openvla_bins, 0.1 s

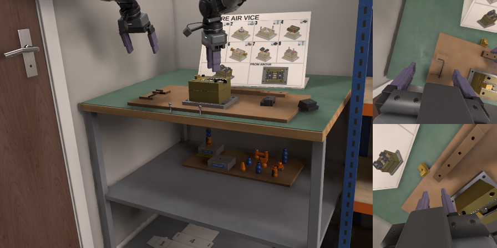R 97 -204 1313, 6 89 46, 33 41 -85, 32. L -155 -266 1309, 21 76 62, 91 8 -41, 94. Base. Camera 341, -6 -95 -32

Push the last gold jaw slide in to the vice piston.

136 129 143 123 109 107 87 128 128 128 128 128 128 255 128 128 128
